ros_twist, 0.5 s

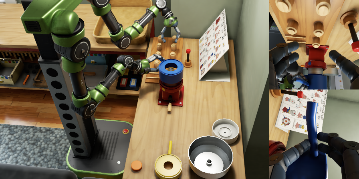R 444 156 956, 83 56 -6, -9 24 97, 9, tips 0 -13 143, 12 14 146, -12 13 145. L 470 414 911, 1 -59 -81, 100 0 1, 55, tips 0 37 146, 12 -36 146, -12 -36 147. Base. Camera 614 -1252 2190, -17 68 -72, 98 16 -9

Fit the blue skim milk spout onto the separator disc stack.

right_twist: {linear: {x: 0.000, y: 0.001, z: -0.063}, angular: {x: 0.00, y: 0.00, z: 0.00}}
right_gripper: {position: 0.000}
right_thumb: {thumb_x: 0.000, thumb_y: 0.000, thumb_z: 0.000}
right_index: {index_x: 0.000, index_y: 0.000, index_z: 0.000}
right_middle: {middle_x: 0.000, middle_y: 0.000, middle_z: 0.000}
left_twist: {linear: {x: 0.000, y: 0.000, z: 0.000}, angular: {x: 0.00, y: 0.00, z: 0.00}}
left_gripper: {position: 0.056}
left_thumb: {thumb_x: 0.000, thumb_y: 0.000, thumb_z: 0.000}
left_index: {index_x: 0.000, index_y: 0.000, index_z: 0.000}
left_middle: {middle_x: 0.000, middle_y: 0.000, middle_z: 0.000}
cmd_vel: {linear: {x: 0.000, y: 0.000}, angular: {z: 0.000}}
